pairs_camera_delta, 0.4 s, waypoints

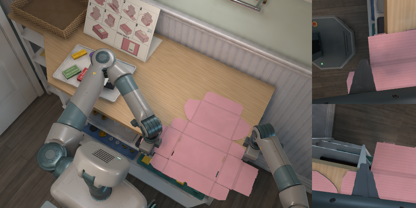R 409 246 1444, -2 52 86, -45 76 -47, 0. L -24 220 1448, -2 52 86, 46 -76 47, 0. Base. Camera 2224, 2 -52 -85

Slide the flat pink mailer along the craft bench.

R: position x=+3 y=+2 z=+0 rotation rx=-0.1 ry=+1.5 rz=+2.6 | L: position x=+12 y=-17 z=+11 rotation rx=-0.1 ry=+1.4 rz=+2.7 | base forward=+0 left=+0 turn_left=+0.0
